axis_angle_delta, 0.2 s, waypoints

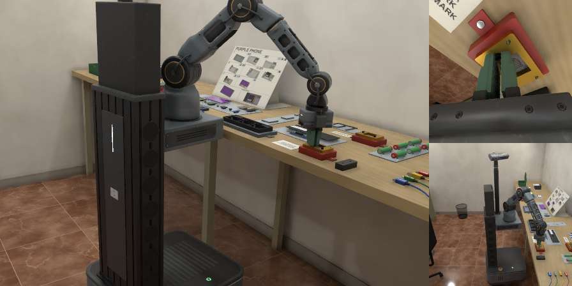R 255 -440 43, 0 0 -100, 82 -57 0, 7. Base. Camera -895 -1141 422, 67 68 -29, 72 -70 4

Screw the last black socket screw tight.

position: -0.7 0.5 0.1; rotation: 0.00 0.00 -1.00 29.5; gripper: 0.0
base: 0.0 0.0 -0.1
